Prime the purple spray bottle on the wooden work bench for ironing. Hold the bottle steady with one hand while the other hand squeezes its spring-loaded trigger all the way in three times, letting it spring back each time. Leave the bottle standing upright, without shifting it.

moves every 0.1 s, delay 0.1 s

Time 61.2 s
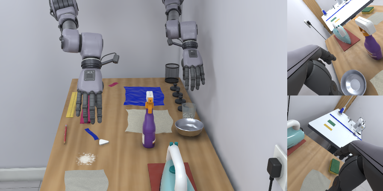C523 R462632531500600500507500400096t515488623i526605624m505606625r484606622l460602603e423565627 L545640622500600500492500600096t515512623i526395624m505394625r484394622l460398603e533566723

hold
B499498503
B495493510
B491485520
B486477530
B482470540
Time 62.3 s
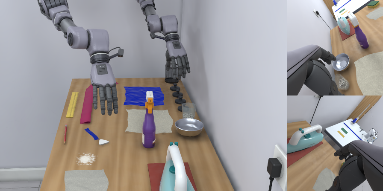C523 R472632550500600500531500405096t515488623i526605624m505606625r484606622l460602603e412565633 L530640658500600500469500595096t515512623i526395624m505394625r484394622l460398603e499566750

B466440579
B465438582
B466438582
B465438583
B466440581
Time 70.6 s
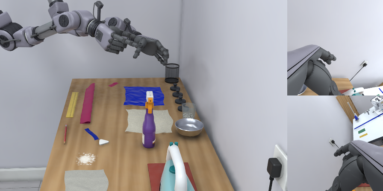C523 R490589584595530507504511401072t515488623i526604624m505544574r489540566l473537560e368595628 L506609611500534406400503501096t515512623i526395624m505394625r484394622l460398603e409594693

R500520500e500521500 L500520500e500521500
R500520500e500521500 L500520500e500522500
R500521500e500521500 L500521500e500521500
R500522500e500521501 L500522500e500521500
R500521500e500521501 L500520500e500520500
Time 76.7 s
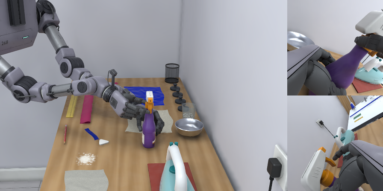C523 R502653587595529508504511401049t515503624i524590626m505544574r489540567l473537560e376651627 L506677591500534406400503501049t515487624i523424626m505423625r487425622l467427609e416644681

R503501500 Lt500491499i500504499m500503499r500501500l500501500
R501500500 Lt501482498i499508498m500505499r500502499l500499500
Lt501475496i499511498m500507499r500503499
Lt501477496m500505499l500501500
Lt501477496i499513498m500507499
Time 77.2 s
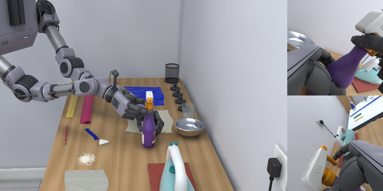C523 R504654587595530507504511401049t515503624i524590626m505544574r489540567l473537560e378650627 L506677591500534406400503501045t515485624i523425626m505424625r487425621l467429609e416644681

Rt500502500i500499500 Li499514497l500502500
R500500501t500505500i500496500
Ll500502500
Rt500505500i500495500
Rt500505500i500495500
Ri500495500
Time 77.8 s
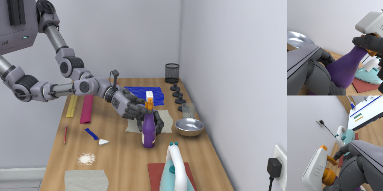C523 R504654587595530507504511401042t515508624i524585626m505544574r489540567l473537560e378650627 L506677591500534406400503501045t515485624i523425626m505425625r487425621l467430609e416644681

Rt500504500i500501500
Rt500498500i500501500
Rt500511500i499487499m500500499r500500498l500500499
Rt501525497i498473496m500500497r500500497l500500497
Rt502536492i497464491
Rm500500497r500500497
Rt503539489i498470490m500500497r500500497l500500498
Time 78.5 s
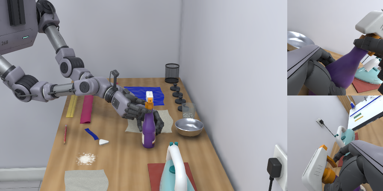C523 R504654587595530508504512401030t515515624i523575625m505544572r489540564l473537557e378650627 L506677591500534406400503501045t515485624i523425626m505425625r487425621l467430609e416644681

Ri498471490m500500497l500500498
Rm500500497r500500497l500500498
R500499498498501499500m500500497l500500498
Rt502536489m500500497r500501497l500501498
hold
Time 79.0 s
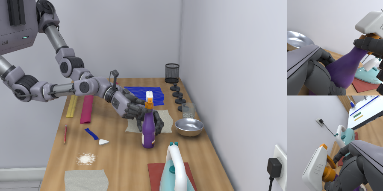C523 R504654588595529508504512401027t516517625i523574625m505544567r489540560l473537555e378650627 L506677590500534406400503501045t515485624i523425626m505425626r487425621l467430609e416644681

Rm500500497r500501497l500501498
Rt501527493i498477493r500500499
Rt500509499i499492499m500501500l500499500
R500498497t500499500i500501500m500500502r500500502
Rl500500501
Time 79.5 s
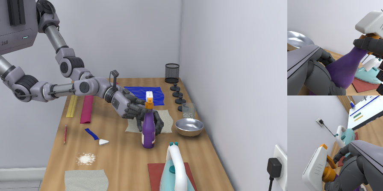C523 R504654587595529508504512401030t516515625i523575626m505544564r488541557l473538552e378650627 L506677590500534406400503501045t515485624i523425626m505425626r487425621l467430609e416644681

Rr500500501
Rt501504500i499495500
Rt502503500i500496500
Rt501500500i500499500m500500502r500499502l500500502
Rt501497500i500503500m500499505r500499505l500499504
Rt501494500i501507500m500500506r500499506l500499505
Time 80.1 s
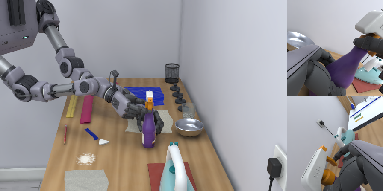C523 R504654587595529507504511401039t515509625i524583626m505544567r489540560l473538554e378650627 L506677591500534406400503501045t515485624i523425625m505425626r487425621l467430609e416644681

Ri501507499m500500505 Lt502477496i499513498m500507498r500502500l500502500
Rt500501500i500499500m500500504r500500503l500500503
R500501501t499504500
Rt499504500i499494500
Rt500503500i500495500
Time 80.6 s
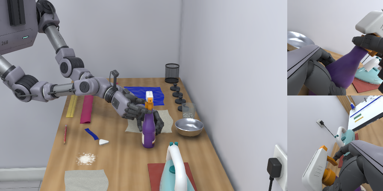C523 R504654587595529507504511401042t515507625i524585626m505543574r489540566l473537559e378650627 L506677591500534406400503501045t515485625i523426626m505425625r487426621l467430609e416644681

R500500501t500502500i500501500
Rt500502500
Rt500502500i500501500
R500500500t500502500
Rt500502500i500501500
Rt500502500i500501500
hold
Rt500498500i500499500
Rt501511499i499486499m500500499r500500499l500500499
Rt502525496i498473496m500500497r500500497l500500497
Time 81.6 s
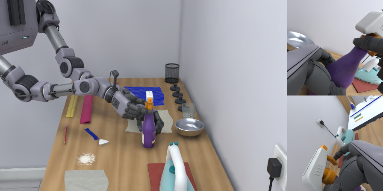C523 R504654587595529507504511401039t515511625i524587626m505543574r489540566l473537560e378650627 L506677591500534406400503501045t515485625i523426626m505425625r487426621l467430609e416644681

Rt502535492i497465492
Rt502534492m500500497r500500497
Rt502539489i497470491m500500497r500500497l500500498
Rt502538488m500500497l500500498 L501500501500500500500
Rm500500497r500500497l500500498
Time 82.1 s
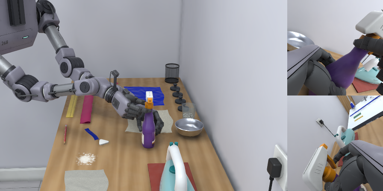C523 R504654588595529507504512401027t516517624i523574625m505543570r489540562l473537556e378650627 L506677591500534406400503501045t515485625i523426626m505425625r487426621l467430609e416644681

Ri497470490m500500497r500501497l500500498
Rt501528493i498477494r500500498
Rt500509499i499492499m500500501r500500501l500501500
R500499497t500499500i500500499l500500501
Ri500501500r500500502
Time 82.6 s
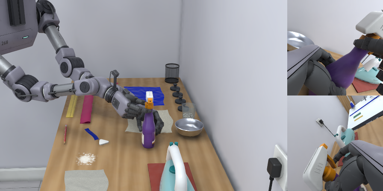C523 R504654588595529508504512401027t516517624i523575626m505543567r489540559l473537554e378650627 L506677590500534406400503501045t516485625i523425626m505425625r487426621l467430609e416644681

R500499498499500500500t501502500
Ri500495500
Rt501503500i500496500
Rt501500500i500499500m500500502r500500502l500500502 L500500500
Rt501496500i500503500m500500504r500500504l500500503
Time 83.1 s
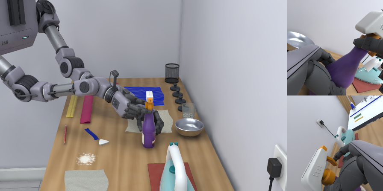C523 R504654587595529507504511401038t515510625i524583626m505543568r489540561l473537555e378650627 L506677591500534406400503501045t516485625i523426626m505425625r487426621l467430609e416644681

Rt501494500i501506500m500500505r500500504l500500503
Rt501494500i501507500r500500503l500500503 Li499512497l499502500
Rt500501500i500499500m500500503r500500502 Ll499502500
R500500501m500500501 Lr500501500l499502500
Rt499504500 Ll499501500
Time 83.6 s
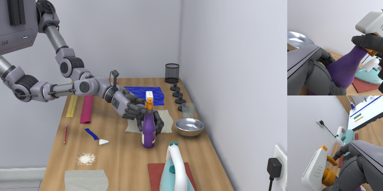C523 R504654587595529507504511401045t516505625i524587626m505543574r489540565l473537559e378650627 L506677591500534406400503501045t516485625i523426625m505425625r487426621l467431609e416644681

R500500501t499503500i499496500 Ll499501500
Rt500503500i500501500 Ll499501500
Ri500501500 Ll499502500
Rt500502500i500501500 Ll499502500
Rt500502500 Ll499502500
Rt500502500 Ll499501500
Rt500502500 Ll499501500
Rt500502500 Ll499501500
Rt500504500i499494500 Ll499502500
Rt501518498i499480498m500500497r500500498l500501498 Ll499502500
Rt502531494i497468494r500500497l500500497 Ll499502500
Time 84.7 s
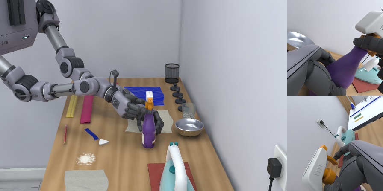C523 R504654587595529507504511401038t515512625i524585626m505543574r489540566l473537559e378650627 L506677591500534406400503501045t516485625i523426625m505425625r487426622l467431610e416644681

Rt502534492i497466492m500500497 Ll499501500
Rt503538489i497467490m500500497r500500497l500500498 Ll499501500
Rt503539488i498471490m500500497r500500497l500500498 Ll499502500
Rm500500497l500500498 Ll499502500
Rt502537489m500500497r500500497l500500498 Ll499502500
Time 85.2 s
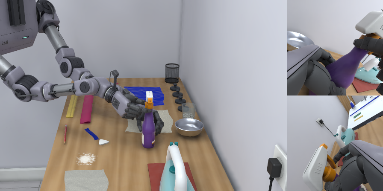C523 R504654588595529508504512401027t516517624i523574625m505543569r489540561l473538555e378650627 L506677590500534406400503501045t516485625i523425625m505425625r487426622l467430610e416644681

Rt501528493i498477494 Ll499502500
Rt500510499i499492499m500500501r500500501l500500501 Ll499502500
R500499497t501500500i500501500 Lm500507498l499502500
R500499497t500499500 Ll499501500
Ri500498499 Ll499501500
Rt501504500 Lt501476495l499501500
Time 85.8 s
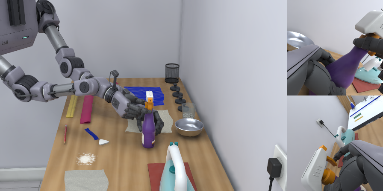C523 R504654587595529507504511401037t515511625i524582626m505543569r489540561l473537555e378650627 L506677591500534406400503501045t516485625i523426625m505425625r487426622l467431610e416644681

Rt501503500i499496500 Ll499501499
Rt501500500i500499500m500500502r500500502l500500501 Ll499502499
Rt501497499i500503500m500500504r500500503l500500503 Ll499502500
Rt501494499i501506500m500500504r500500504 Ll499501500
Ri501506500m500500503l500500503 Ll498501500
Rt500497500i501504500m500500502r500500502 Ll498502500
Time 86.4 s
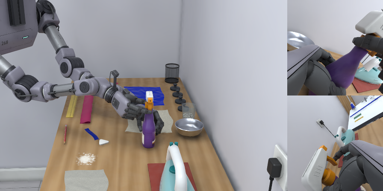C523 R504654587595529507504511401044t516506624i524587626m505543572r489540564l473537558e378650627 L506677591500534406400503501045t515485624i523425625m505425625r487426622l467430609e416644681

R498499500 Lt500488498i500506499m500503499r500501500l499501500
R494498499t499496501i500503500r500500501 Lt500501500i500501500m500501500r500501500
R488496499t500493500i501507500 Li500499500m500499500r500499500l500499500
R482495499t500490500i501510500
R475492496500500501500t500489499i501509500 Lt500499500i500499500m500498500r500498500l500498500
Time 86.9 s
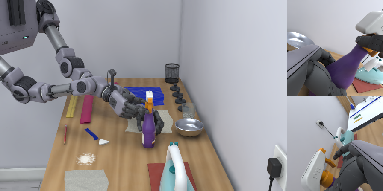C523 R500653587595529507504511401054t515499624i525594626m505543574r489540566l473537559e376652628 L506677591500534406400503501048t515488624i523424626m505425625r487425622l467430609e416644681

R470489491t500490499i501509499 Lt500501500i500499500r500498500l500498500
R468486486499502501500 L500499502t500504500i501494500m500495500r499494500l499495500
R468483482498504501500 L500498506t500507500i501490500m500492500r499491500l498489500
R473483483497505500500 L500496512t500508500i501489500m500489500r499489500l497486501
R478485486497505500500 L501493518t500509500i501489500m500488500r499488500l497487500
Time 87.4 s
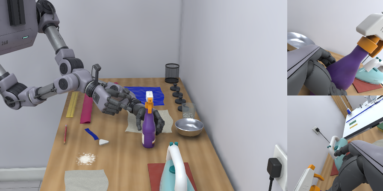C523 R484646580595531503500509400071t515488623i526605625m505543574r489540566l473537559e366660628 L506677592500534406400503501060t515492625i524417626m505418625r486418622l465422609e415645682

R484489491 L501490525t500509500i501490500m500488500r499488500l498490498
R488492494499502500500 L500488533t500510500i501489500m500489500r499489500l498490496
R492495496499502500500 L500486537t500511499i501491500m500489500r499490500
L502484538499500499500t500510498i501491499m500489500r499492500l497488495
L503483533i501494499r499493500
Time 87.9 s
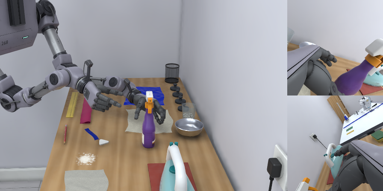C523 R477641576595531497495506400071t515488623i526605625m505543574r489540566l473537559e363662626 L506671608500534406400503501092t515507624i525400626m505400626r484400622l462408608e410655690

L503483526499500499500i500496499r500495500l498492496
L502486518499500499500
L501490513499500499500
L501494508
L501497504500500499500
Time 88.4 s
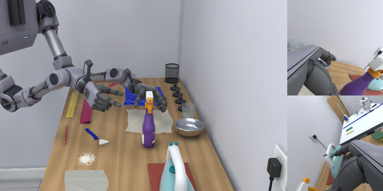C523 R477641576595531497495506400071t515488623i526605625m505543574r489540566l473537559e363662626 L507663620501533406400505501096t515512623i526395625m505394626r484394622l461400604e408661698

hold
hold
hold
hold
hold
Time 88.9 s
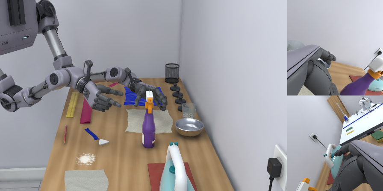C523 R477641576595531497495506400071t515488623i526605625m505543574r489540566l473537559e363662626 L508663620501533406400506501096t515512623i526395625m505394626r484394622l461399604e408661698

hold
hold
hold
hold
hold
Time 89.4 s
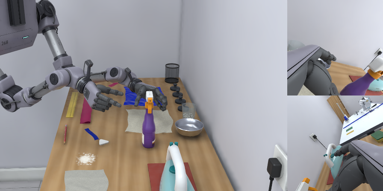C523 R478641576595531497495506400071t515488623i526605625m505543574r489540566l473537559e363662626 L508663620501533406400506501096t515512623i526395625m505394626r484394622l461399604e408661698

done
